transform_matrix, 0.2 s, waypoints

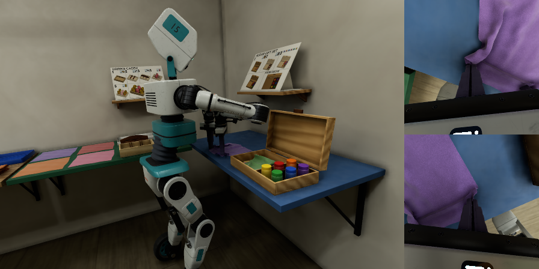R 303 -95 819, 1 1 -100, -71 -70 -1, 2. L 326 68 820, 0 -1 -100, 40 -92 1, 2. Base. Camera -398 -1081 1234, 49 84 -23, 85 -51 -8
right matrix: 0.702 -0.712 0.011 0.303 -0.712 -0.702 0.008 -0.095 0.002 -0.013 -1.000 0.819; gripper: 0.002
left matrix: 0.916 0.400 -0.003 0.326 0.400 -0.916 -0.012 0.068 -0.007 0.010 -1.000 0.820; gripper: 0.002
base: 0.000 0.000 0.000

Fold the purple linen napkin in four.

right matrix: 0.702 -0.712 0.011 0.303 -0.712 -0.702 0.008 -0.096 0.002 -0.013 -1.000 0.819; gripper: 0.018
left matrix: 0.916 0.401 -0.003 0.326 0.400 -0.916 -0.012 0.068 -0.007 0.010 -1.000 0.820; gripper: 0.018
